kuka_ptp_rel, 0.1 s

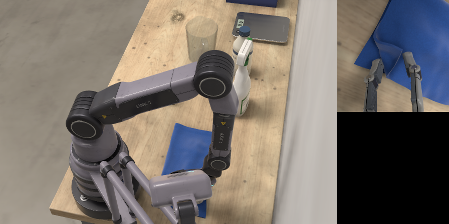R joints 41 55 127 -1 16 -40, 207 -180 49, -23 19 -95, 1 98 19, 31. Camera -201 -803 1213, 32 60 -74, 86 -51 -4

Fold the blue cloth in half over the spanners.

PTP_REL {A1 0.18, A2 -1.77, A3 -0.02, A4 0.56, A5 1.92, A6 -1.64}
GRIP(44.5)
